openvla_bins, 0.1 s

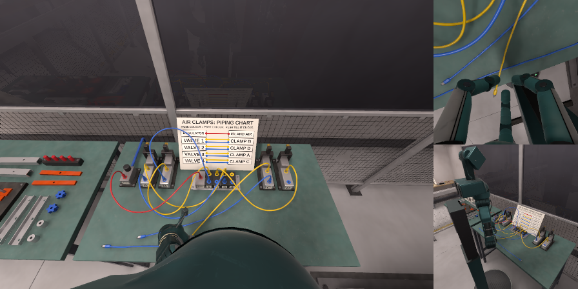R -130 365 653, 10 52 85, 62 64 -46, 25, tips 0 -21 152, 18 11 152, -18 10 152. Base. Head 13 51. Camera 868, 0 -63 -78

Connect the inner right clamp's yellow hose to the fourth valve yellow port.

121 139 130 129 118 116 44 128 128 128 128 128 128 128 128 128 128 128 128 128 128
